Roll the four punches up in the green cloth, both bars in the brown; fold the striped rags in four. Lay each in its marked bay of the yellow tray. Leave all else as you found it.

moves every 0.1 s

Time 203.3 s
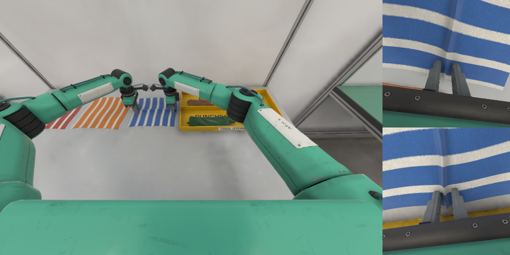C552 R477638394500600500497500600019e549574335 L423638391500600500503500400019e375570312 E500552

R501500499500500500500
hold
R501500499500500500494 L501500499500500500495
hold
hold
hold
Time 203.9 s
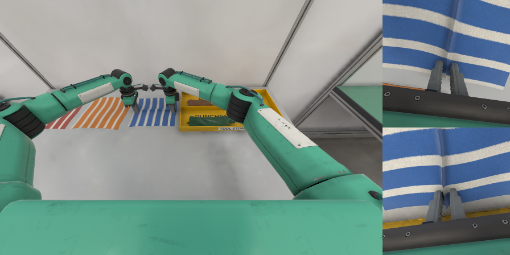C552 R477638394500600500497500600014e549574335 L423638391501600500503500400014e375570312 E500552

R502501499500500500496 L500500499500500501495
hold
hold
hold
R501500499500500500497 L501500498500500500497
hold
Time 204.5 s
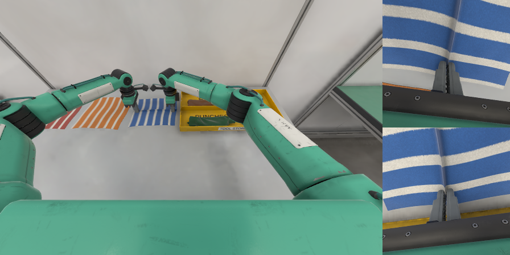C552 R477638394500600500497500600003e549574335 L423638391500600500503500400003e375570312 E500552

R501501499500500500504 L500500499500500500505
hold
R501500499500500500495 L501500499500500500495
L501500499
hold
